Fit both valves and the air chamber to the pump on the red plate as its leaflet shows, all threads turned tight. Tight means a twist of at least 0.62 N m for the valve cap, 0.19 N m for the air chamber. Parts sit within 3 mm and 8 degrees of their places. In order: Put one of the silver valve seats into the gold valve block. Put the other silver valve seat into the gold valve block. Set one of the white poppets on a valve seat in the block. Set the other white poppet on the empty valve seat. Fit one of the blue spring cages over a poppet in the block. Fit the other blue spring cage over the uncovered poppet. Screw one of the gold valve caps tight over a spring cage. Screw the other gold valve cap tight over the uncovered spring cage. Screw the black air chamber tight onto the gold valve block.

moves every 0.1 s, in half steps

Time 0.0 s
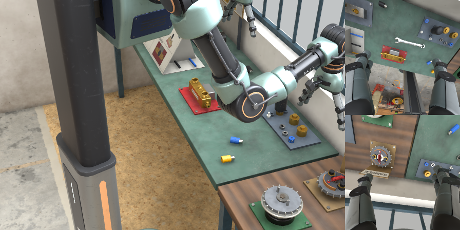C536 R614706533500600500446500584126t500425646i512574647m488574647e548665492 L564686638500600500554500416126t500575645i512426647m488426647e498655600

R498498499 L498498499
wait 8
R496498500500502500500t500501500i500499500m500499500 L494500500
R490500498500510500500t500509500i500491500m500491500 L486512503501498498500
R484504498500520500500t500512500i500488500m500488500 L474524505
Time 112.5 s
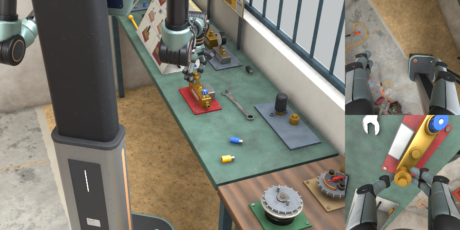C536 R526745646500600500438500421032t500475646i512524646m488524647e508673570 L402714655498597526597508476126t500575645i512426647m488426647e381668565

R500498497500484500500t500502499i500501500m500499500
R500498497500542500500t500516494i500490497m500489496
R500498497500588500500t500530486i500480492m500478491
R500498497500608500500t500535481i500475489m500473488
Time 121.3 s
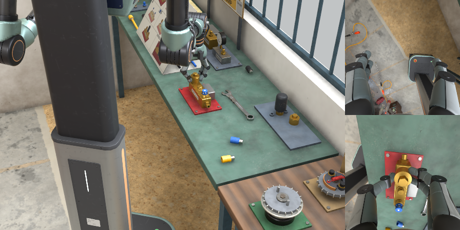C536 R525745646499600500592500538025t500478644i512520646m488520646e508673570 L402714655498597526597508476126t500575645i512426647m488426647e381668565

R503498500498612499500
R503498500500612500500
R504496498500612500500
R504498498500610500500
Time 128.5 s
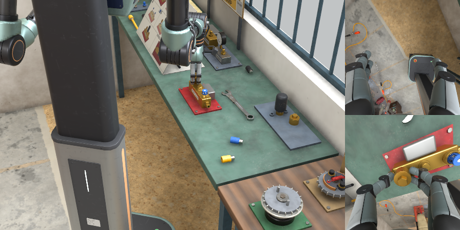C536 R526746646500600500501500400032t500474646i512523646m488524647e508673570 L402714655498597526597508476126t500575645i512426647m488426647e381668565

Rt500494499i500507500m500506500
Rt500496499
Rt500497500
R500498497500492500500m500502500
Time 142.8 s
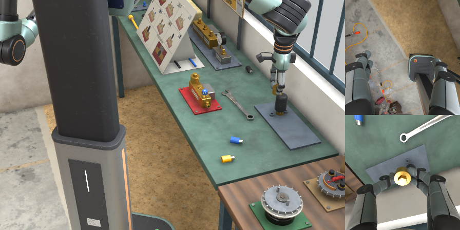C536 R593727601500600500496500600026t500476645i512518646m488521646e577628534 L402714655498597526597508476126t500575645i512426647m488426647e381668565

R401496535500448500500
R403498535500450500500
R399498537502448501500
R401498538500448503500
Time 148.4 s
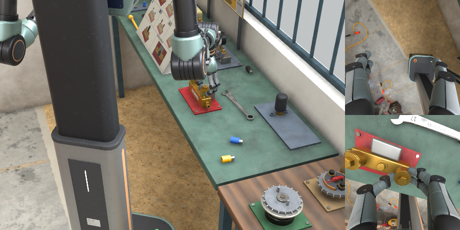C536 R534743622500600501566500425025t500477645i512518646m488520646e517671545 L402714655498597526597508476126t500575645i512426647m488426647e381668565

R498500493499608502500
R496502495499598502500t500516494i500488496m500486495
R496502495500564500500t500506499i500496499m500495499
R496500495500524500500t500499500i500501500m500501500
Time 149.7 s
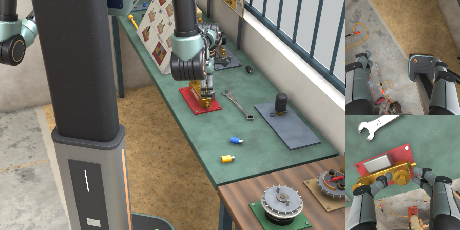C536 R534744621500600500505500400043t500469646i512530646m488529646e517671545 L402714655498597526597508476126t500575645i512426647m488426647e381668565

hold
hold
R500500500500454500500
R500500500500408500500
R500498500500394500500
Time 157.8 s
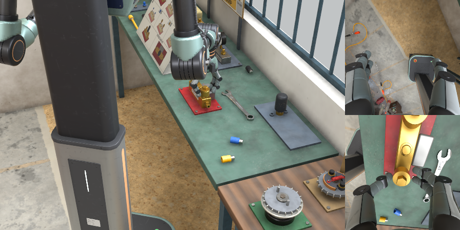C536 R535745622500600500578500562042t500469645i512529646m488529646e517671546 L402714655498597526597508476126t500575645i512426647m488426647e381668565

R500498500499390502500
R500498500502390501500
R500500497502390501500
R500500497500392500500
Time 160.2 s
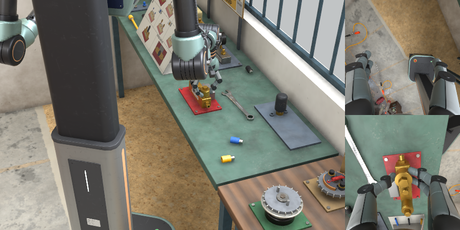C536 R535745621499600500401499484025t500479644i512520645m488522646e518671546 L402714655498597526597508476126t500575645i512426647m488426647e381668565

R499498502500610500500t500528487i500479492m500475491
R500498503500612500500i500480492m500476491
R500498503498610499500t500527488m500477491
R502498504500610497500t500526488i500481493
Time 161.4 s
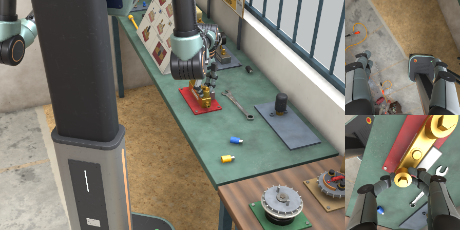C536 R534745622499600500567500574025t500478645i512519646m488521646e517671546 L402714655498597526597508476126t500575645i512426647m488426647e381668565

R507498498500610500500i500486495m500482494
R507498498500610500500t500522491
R505498496498610499500i500487495m500483494
R505498496498608499500
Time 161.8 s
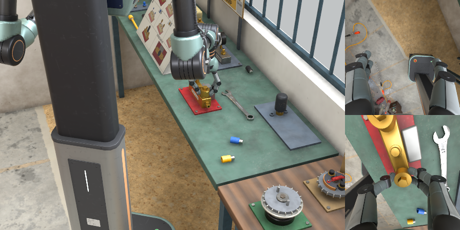C536 R534745622499600500599501510025t500478645i512519646m488521646e517671546 L402714655498597526597508476126t500575645i512426647m488426647e381668565

R504498495500610500500
R504498495500612500500t500521491
R504498495498612499500i500487496
R502498494498608499500
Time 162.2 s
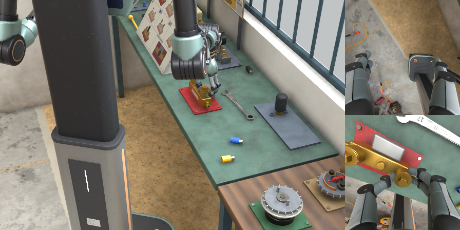C536 R534745622499600500567500426025t500478645i512519646m488521646e518671546 L402714655498597526597508476126t500575645i512426647m488426647e381668565

R501498496500608500500t500522491
R501498496500602500500t500517494i500490497m500487496
R501498496500562500500t500506498i500496499m500495499
R500498497500520500500t500499500i500501500m500501500
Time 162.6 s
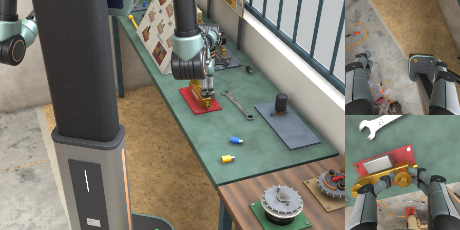C536 R535745622500600500506500400026t500477645i512519646m488522646e518671546 L402714655498597526597508476126t500575645i512426647m488426647e381668565

Rt500498500i500502500m500502500
Rt500497500i500503500m500503500
R500500497500500500500t500496500i500504500m500504500
Rt500494500i500508500m500505500
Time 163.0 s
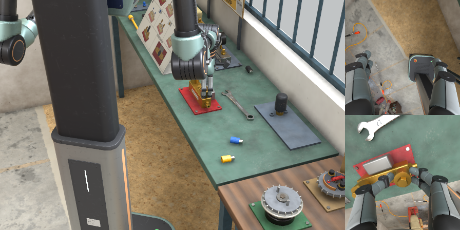C536 R535745622500600500505500400034t500473645i512523646m488526647e518671546 L402714655498597526597508476126t500575645i512426647m488426647e381668565

Rt500496500
Rm500503500
R498498499500492500500
R498498499500454500500
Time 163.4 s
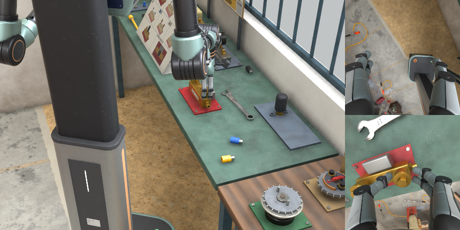C536 R535745622500600500512500401042t500470645i512529646m488529647e518671546 L402714655498597526597508476126t500575645i512426647m488426647e381668565

R500498500500414500500
R500498500500396500500
R501498498500392500500
R498498499500392500500
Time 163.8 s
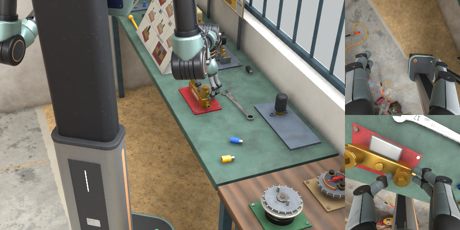C536 R535745622500600500578500438042t500470645i512529646m488529647e518671546 L402714655498597526597508476126t500575645i512426647m488426647e381668565

R498498499500390500500
R498498499502390501500
R500498500502392501500
R501500498500390500500
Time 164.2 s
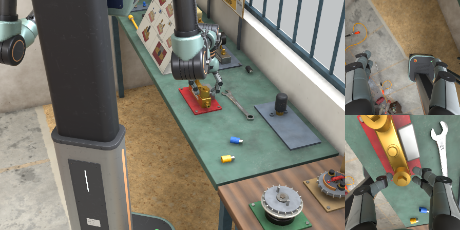C536 R535745622500600500599500515042t500470645i512529646m488529647e518671546 L402714655498597526597508476126t500575645i512426647m488426647e381668565

R501500498500388500500
R498498499502390501500
R498498499502390501500
R500498497501392498500
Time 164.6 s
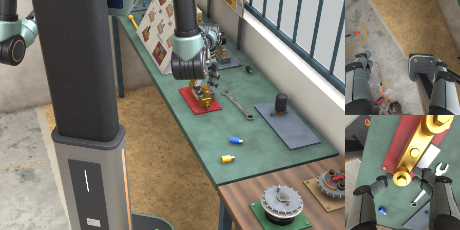C536 R535745622499600500556500583042t500470645i512529646m488529647e518671546 L402714655498597526597508476126t500575645i512426647m488426647e381668565

R501500498501390498500
R498500499500390500500
R498498499500392500500
R498498499500388500500
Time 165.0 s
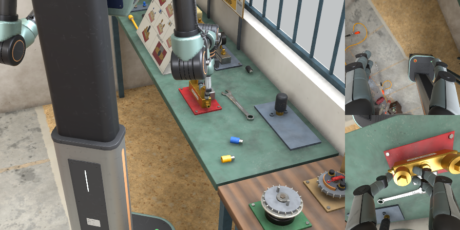C536 R535745622500600500477500597042t500470645i512529646m488529647e518671546 L402714655498597526597508476126t500575645i512426647m488426647e381668565

R501498498500390500500
R501498498500390500500
R501498498500388500500
R498500499500392500500
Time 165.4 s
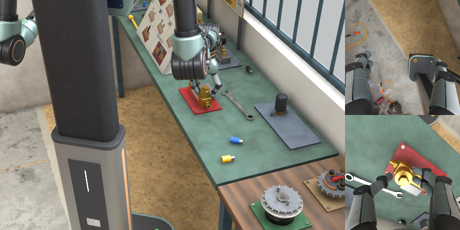C536 R535745622500600500413500549042t500470645i512529646m488529647e518671546 L402714655498597526597508476126t500575645i512426647m488426647e381668565

R498500499500390500500
R498498499500390500500
R500498500500392500500t500504500i500497500m500496500
R500498500500390500500i500496500m500495500
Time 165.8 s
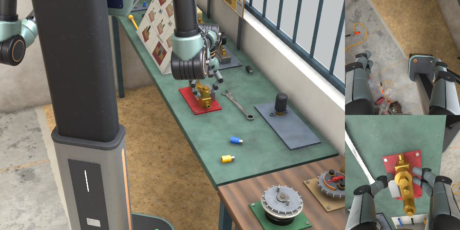C536 R535745622500600500405500468039t500471645i512528646m488528647e518671546 L402714655498597526597508476126t500575645i512426647m488426647e381668565

R500498497500388500500t500504500m500495500
R498498499502390501500t500504500i500496500m500495500
R498500499502398501500t500504500i500496500m500495500
R501500498501438498500t500504500i500496500
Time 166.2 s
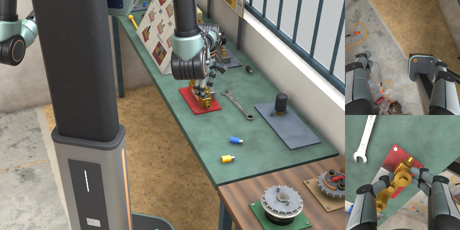C536 R535745622500600500453500412030t500476645i512523646m488523647e518671546 L402714655498597526597508476126t500575645i512426647m488426647e381668565

R501498498500484500500t500501500i500501500m500499500
R500498497500544500500t500516494i500489497m500487496
R500500497500588500500t500531484i500477491m500475489
R498500499500608500500t500536480i500473488m500470486
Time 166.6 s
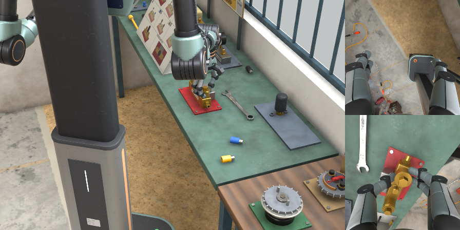C536 R535745622500600500423500437025t500479644i512520645m488521646e518671546 L402714655498597526597508476126t500575645i512426647m488426647e381668565

R498498499500608500500t500532483i500477490m500473488
R498498499500610500500t500528487i500480493m500476491
R500498500500612500500t500524490i500483494m500479492
R500498500500608500500t500527488i500481493m500477491
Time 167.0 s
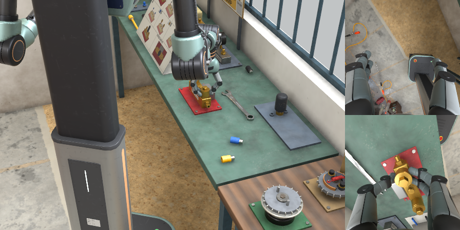C536 R535745622499600500401499515025t500479644i512520645m488521646e518671546 L402714655498597526597508476126t500575645i512426647m488426647e381668565

R500498500500610500500t500523490i500483494m500479492
R502498501498608499500t500526488i500482493m500477491
R502498501498612499500t500528487i500480492m500475490
R502498501501612498500
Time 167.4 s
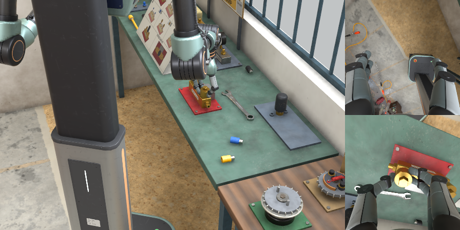C536 R534745621499600500444500583025t500479644i512520645m488521646e518671546 L402714655498597526597508476126t500575645i512426647m488426647e381668565

R503498502501608498500
R503498502500610500500i500480493m500476491
R503498502500612500500
R504498501498610499500
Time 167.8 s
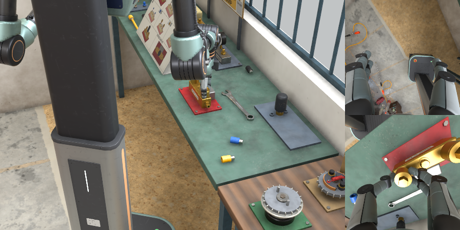C536 R534745622499600500512500599025t500478644i512520645m488521646e517671546 L402714655498597526597508476126t500575645i512426647m488426647e381668565

R504498501498610499500t500527488i500481493m500477491
R504498501500610500500
R506498499500608500500
R506498499498610499500t500526489i500483494m500478492
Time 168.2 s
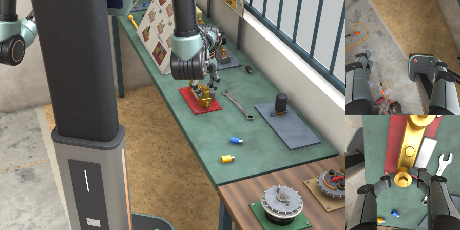C536 R534745622499600500587501550025t500478645i512520645m488521646e518671546 L402714655498597526597508476126t500575645i512426647m488426647e381668565

R506498499498612499500m500479492
R505498496498612499500t500525489i500484494
R505498496500612500500m500480492
R505498496500608500500t500524490i500485495m500481493
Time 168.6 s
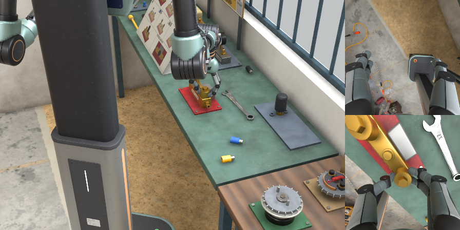C536 R534745622499600500595501469025t500478645i512519645m488521646e518671546 L402714655498597526597508476126t500575645i512426647m488426647e381668565

R504498495498608499500
R502498497498610499500
R502498497498612499500
R502498497500610500500
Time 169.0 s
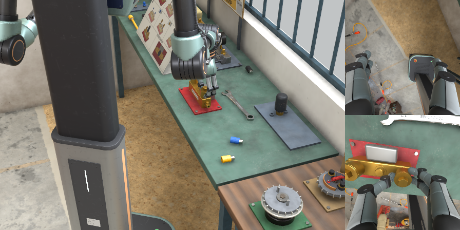C536 R534746622500600500541500409025t500478645i512520645m488521646e518671546 L402714655498597526597508476126t500575645i512426647m488426647e381668565

R501498496500602500500t500518493i500489496m500486495
R501498496500562500500t500506498i500496499m500495499
Rt500499500i500501500m500501500
Rt500498500i500502500m500502500
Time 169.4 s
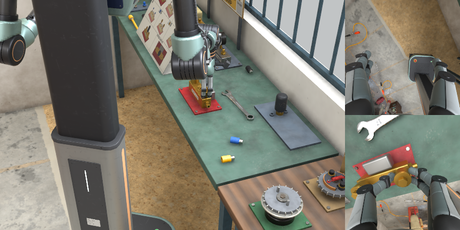C536 R535745622499600500505500400029t500476645i512521646m488522647e518671546 L402714655498597526597508476126t500575645i512426647m488426647e381668565

Rt500497500i500503500m500503500
Rt500497500i500504500m500504500
Rt500494500i500507500m500506500
Ri500506501
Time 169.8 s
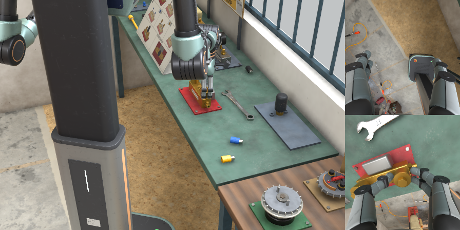C536 R535745622499600500505500400038t500471645i512526646m488527647e518671546 L402714655498597526597508476126t500575645i512426647m488426647e381668565

Rt500497500
R500498500500494500500m500502500
R500498500500456500500i500501500
R498498499500412500500i500501500
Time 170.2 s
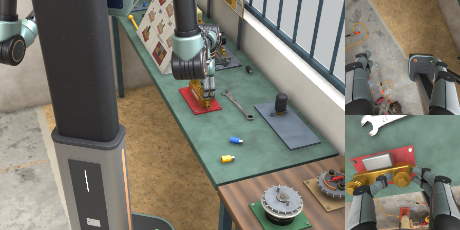C536 R535745622499600500518500402043t500469645i512528647m488529647e518671546 L402714655498597526597508476126t500575645i512426647m488426647e381668565

R498500499500394500500
R498500499501390498500
R500498500501390498500
R498498499500390500500
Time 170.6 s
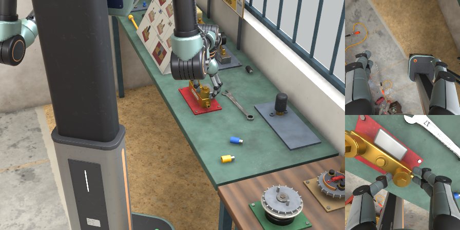C536 R535745622500600500589500455043t500469645i512529647m488529647e517671546 L402714655498597526597508476126t500575645i512426647m488426647e381668565

R498498499499392502500
R498498499500390500500
R500498500502390501500
R498500499502392501500
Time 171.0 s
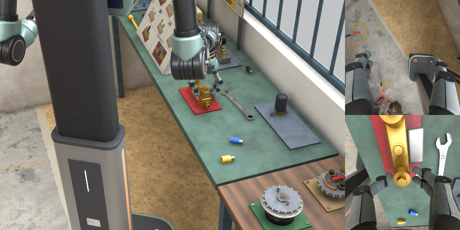C536 R534745622500600500593500536043t500469645i512529647m488529647e517671546 L402714655498597526597508476126t500575645i512426647m488426647e381668565

R500500497500392500500
R500498497500392500500
R500498500500392500500
R500498500500390500500
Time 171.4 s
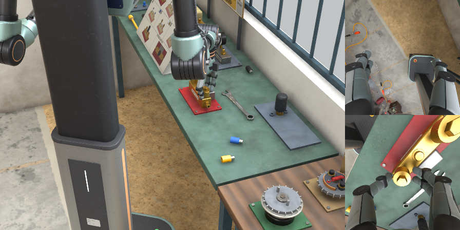C536 R535746622500600500538500593043t500469645i512529647m488529647e518671546 L402714655498597526597508476126t500575645i512426647m488426647e381668565

R498498499500390500500
R498498499500390500500
R500500497500390500500
R500500497500388500500
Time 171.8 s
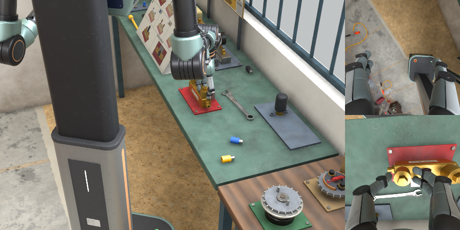C536 R534746622500600500457500590043t500469645i512529647m488529647e517671546 L402714655498597526597508476126t500575645i512426647m488426647e381668565

R498498499500388500500
R500498500502390501500
R500498500502392501500
R500500497500388500500
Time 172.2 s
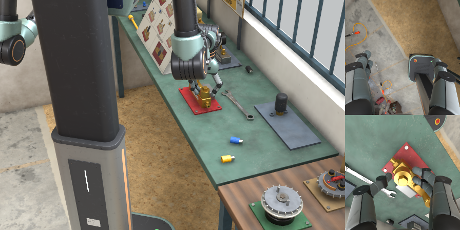C536 R534745622499600500404499529043t500469645i512529647m488529647e518671546 L402714655498597526597508476126t500575645i512426647m488426647e381668565

R498498499500390500500
R498498499500392500500t500504500i500496500m500496500
R500498500501392498500t500510500i500495500m500495500
R500500500501390498500t500504500i500495500m500495500
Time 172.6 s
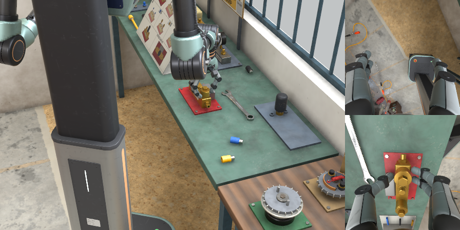C536 R534745622500600500414500449034t500475645i512526647m488526647e517671546 L402714655498597526597508476126t500575645i512426647m488426647e381668565

R498498499500388500500t500504500i500495500m500495500
R500498497500398500500t500499500i500495500m500495500
R498498499500438500500t500511497i500492498m500492498
R498500499500486500500t500526489i500482493m500482493
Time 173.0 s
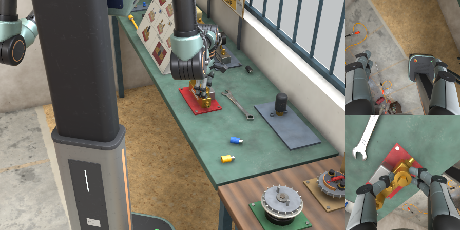C536 R534745622500600500456500410028t500476645i512521646m488521646e517671546 L402714655498597526597508476126t500575645i512426647m488426647e381668565

R500500500500540500500t500538480i500473488m500473488
R500498497500582500500t500534482i500475489m500476489
R500498497500600500500t500532484m500476490
R498498496500602500500t500530485i500477490m500478491
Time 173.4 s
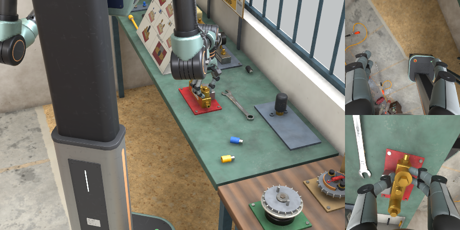C536 R534746622500600500419500442025t500479644i512521646m488520645e517671546 L402714655498597526597508476126t500575645i512426647m488426647e381668565

R498498496500604500500t500529486i500478491m500479492
R497498498500604500500t500528487i500479492
R497498498500602500500m500480493
R498498499500602500500t500527488
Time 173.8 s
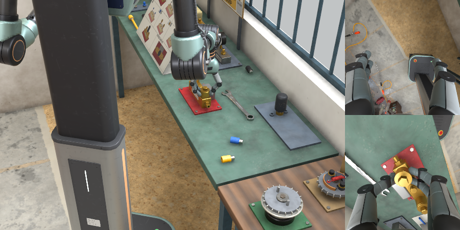C536 R535746622500600500403500525025t500479644i512521646m488521646e517671546 L402714655498597526597508476126t500575645i512426647m488426647e381668565

R498498499500604500500i500480492
R498498499500604500500t500526488m500481493
R497498500500604500500i500480493
R497498500500604500500t500526489
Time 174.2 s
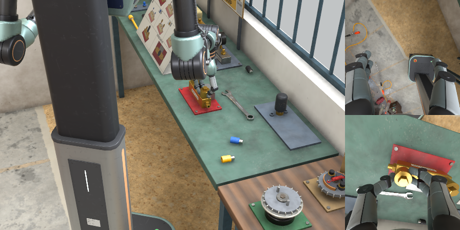C536 R534746622499600500449500586025t500478644i512521646m488521646e518671546 L402714655498597526597508476126t500575645i512426647m488426647e381668565

R499498502500604500500
R499498502500602500500
R499498502501602498500
R500498500501604498500
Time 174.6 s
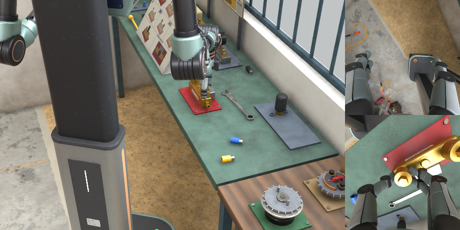C536 R534746622500600500524500597025t500478645i512521646m488520646e517671546 L402714655498597526597508476126t500575645i512426647m488426647e381668565

R500498500500604500500t500525489i500482493m500483494
R502498501500604500500
R502498501500604500500t500524490
R502498501500602500500
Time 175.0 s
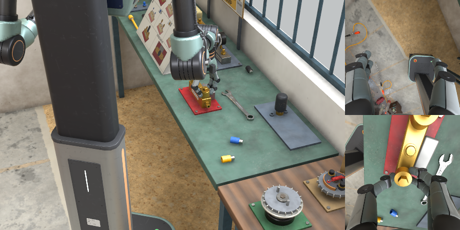C536 R534746622500600500579500561025t500478645i512521646m488521646e517671546 L402714655498597526597508476126t500575645i512426647m488426647e381668565

R502498501500604500500
R503498500500602500500
R503498500500602500500
R501498498498600499500t500529486i500479492m500479492
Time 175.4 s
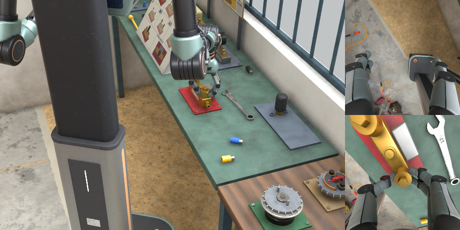C536 R534746622500600501598501479025t500478645i512519646m488521646e517671546 L402714655498597526597508476126t500575645i512426647m488426647e381668565

R502498497498578499500t500541475i500469485m500468485
R500498493500556500500t500543472i500469484m500465483
R500498490500544500500i500469484m500464482
R498498489500540500500t500543472
